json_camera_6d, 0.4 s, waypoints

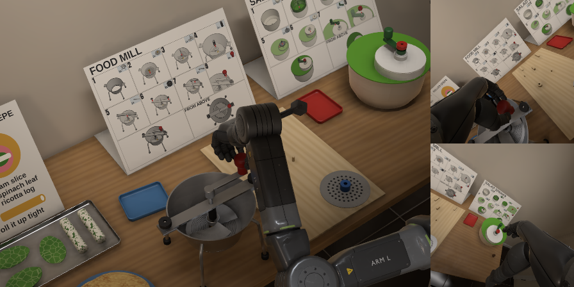R 512 -283 1548, 6 71 70, -41 -62 67, 96, tips 15 -12 123, 21 106 124, 4 106 125, -13 107 122, -28 104 102. L 60 30 1532, 8 70 71, 46 60 -65, 26, tips 14 -26 124, 21 -67 125, 3 -68 125, -12 -62 121, -28 -63 109. Base. Camera 1350, -6 -71 -70
{"right": {"position": [0.512, -0.283, 1.548], "rotation": [-0.909, 0.329, -0.255, -0.411, -0.617, 0.671], "gripper": 0.096, "thumb": [0.015, -0.012, 0.123], "index": [0.021, 0.106, 0.124], "middle": [0.004, 0.106, 0.125], "ring": [-0.013, 0.107, 0.122], "little": [-0.028, 0.104, 0.102]}, "left": {"position": [0.060, 0.030, 1.532], "rotation": [0.882, -0.378, 0.281, 0.464, 0.600, -0.651], "gripper": 0.026, "thumb": [0.014, -0.026, 0.124], "index": [0.021, -0.067, 0.125], "middle": [0.003, -0.068, 0.125], "ring": [-0.012, -0.062, 0.121], "little": [-0.028, -0.063, 0.109]}, "base": [0.000, 0.000, 0.000]}

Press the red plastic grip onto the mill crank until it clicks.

{"right": {"position": [0.512, -0.283, 1.548], "rotation": [-0.910, 0.327, -0.256, -0.411, -0.617, 0.671], "gripper": 0.096, "thumb": [0.015, -0.012, 0.123], "index": [0.021, 0.106, 0.124], "middle": [0.004, 0.106, 0.125], "ring": [-0.013, 0.107, 0.122], "little": [-0.028, 0.104, 0.102]}, "left": {"position": [0.060, 0.032, 1.536], "rotation": [0.882, -0.377, 0.281, 0.464, 0.602, -0.650], "gripper": 0.012, "thumb": [0.015, -0.027, 0.124], "index": [0.021, -0.066, 0.126], "middle": [0.003, -0.068, 0.125], "ring": [-0.012, -0.062, 0.121], "little": [-0.027, -0.064, 0.109]}, "base": [0.000, 0.000, 0.000]}
